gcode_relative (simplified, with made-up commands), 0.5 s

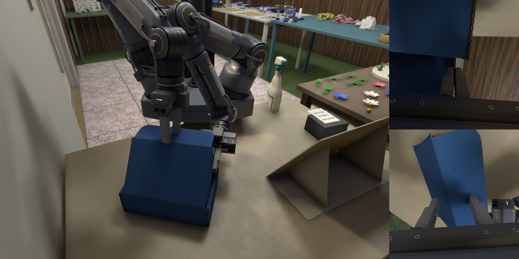R 483 -63 834, 17 -3 -98, -92 34 -18, 53. L 508 45 736, 96 -20 -21, 20 98 -1, 2. Base. Camera 995 13 1186, -83 -2 -55, -1 100 -2

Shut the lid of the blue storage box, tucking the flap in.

T1 G91 G1 X27.3 Y-2.4 Z-39.4 A2.7 B13.0 C7.0 S53.1
T2 G91 G1 X0.0 Y0.0 Z0.0 A0.0 B0.0 C0.0 S0.4
